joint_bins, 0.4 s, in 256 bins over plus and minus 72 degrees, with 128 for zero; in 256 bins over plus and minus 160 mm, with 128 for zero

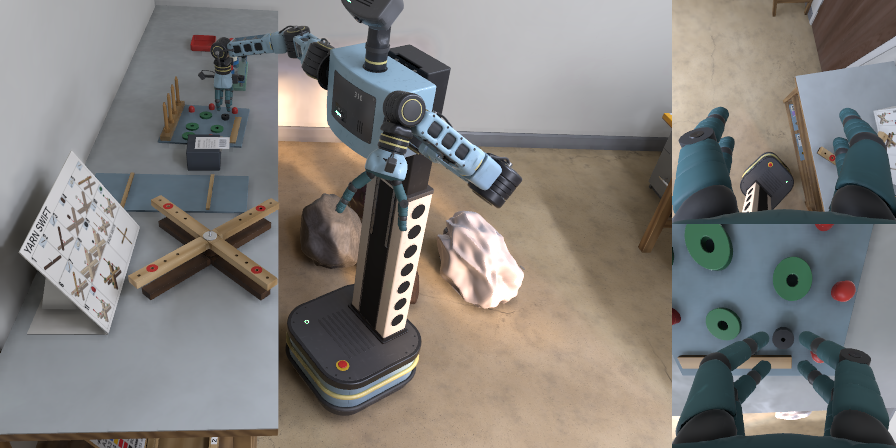R joints 112 115 -123 64 -92 74 -105, 163 -729 69, 0 1 -100, -55 -83 -1, 30, tips 19 -23 131, 19 23 131, -19 23 131, -19 -23 131. L joints 130 91 -89 114 -97 109 -23, 402 469 436, 42 24 -88, 73 -67 16, 112, tips 19 66 131, 19 -66 131, -19 -66 131, -19 66 131. Torso joints 756. Base. Camera 1076 1238 1196, -48 -63 -61, -83 56 7

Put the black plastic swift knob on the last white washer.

128 128 127 128 129 127 128 68 128 128 128 128 128 128 128 128 128 128 128 128 128 128 128 128 128 128 128 255 128 128 128 128 128 128 128 128 128 128 128 128 128 128 128 128
